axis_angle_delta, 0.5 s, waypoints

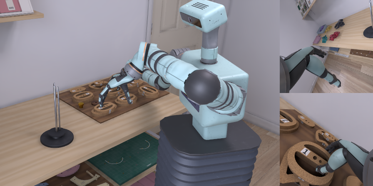R 251 -777 798, 23 13 -97, 52 -85 1, 55, tips 13 6 105, 18 76 106, 4 71 105. L 431 118 1155, 0 0 -100, -100 0 0, 81, tips 13 10 103, 18 -89 104, 3 -90 105. Base. Camera 645 1101 1668, -26 -87 -42, -96 26 6

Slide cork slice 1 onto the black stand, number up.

right position: 0.0 -0.1 0.1; rotation: 0.72 0.70 0.01 0.4; gripper: 3.5; thumb: 0.1 2.3 -0.3; index: 0.0 -1.5 -0.1; middle: 0.0 -0.9 -0.2
left position: 0.0 0.0 0.0; rotation: -0.40 0.90 0.20 0.1
base: 0.0 0.0 0.0
